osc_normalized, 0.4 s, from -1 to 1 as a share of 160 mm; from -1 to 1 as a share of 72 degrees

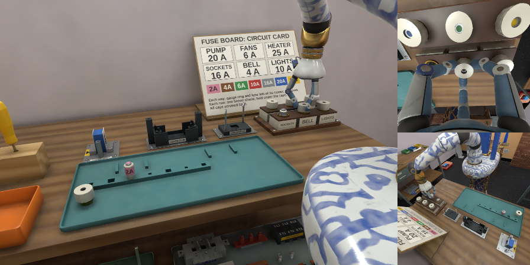R 592 -133 77, 0 2 -100, -57 -82 -1, 31, tips 0 -23 146, 21 12 145, -21 11 146. Base. Camera -110 384 371, 88 -21 -43, -24 -97 -4

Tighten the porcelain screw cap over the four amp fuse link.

[0.002, -0.002, -0.004, 0.002, 0.005, -0.415, 0.52, 0.000, -0.116, 0.051, 0.156, 0.057, 0.074, -0.155, 0.092, 0.087, 0.000, 0.000, 0.000]
